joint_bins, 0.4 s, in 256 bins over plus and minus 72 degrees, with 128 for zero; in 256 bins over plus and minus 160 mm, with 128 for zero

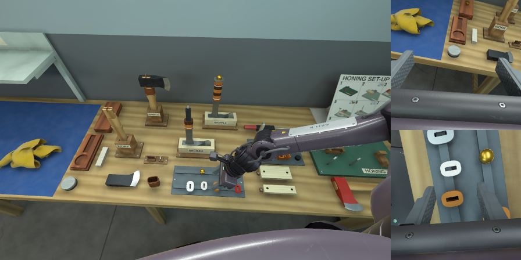R joints 79 57 -125 112 -27 -11 -116, 384 -156 78, 15 38 -91, 93 -36 0, 54. L joints 35 127 -114 110 52 34 -88, 265 542 305, 88 -24 -42, -22 -97 10, 110. Torso joints 816. Base. Head -13 52. Camera 126 -15 760, 60 -14 -79, -22 -97 0

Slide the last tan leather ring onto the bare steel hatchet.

122 129 132 126 126 130 116 126 128 127 128 128 128 128 128 255 129 128 128 128 128 128
